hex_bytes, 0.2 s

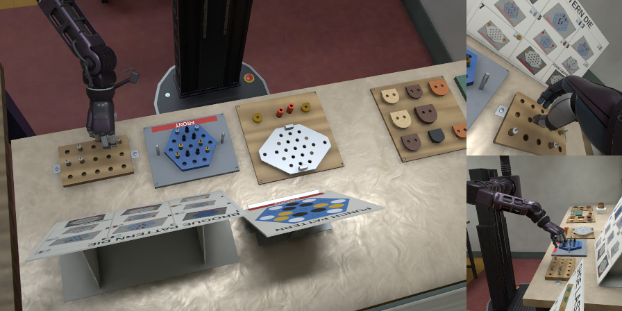R -213 1015 506, 1 100 -9, 3 -9 -100, 18, tips 12 24 105, 20 55 106, 6 55 106, -8 34 55, -18 33 50. Base. Camera 1908, 8 90 42, 100 -9 0

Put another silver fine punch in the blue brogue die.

5F18B38248037F28E1C52800800800800800800800800800800800800800800800800800800
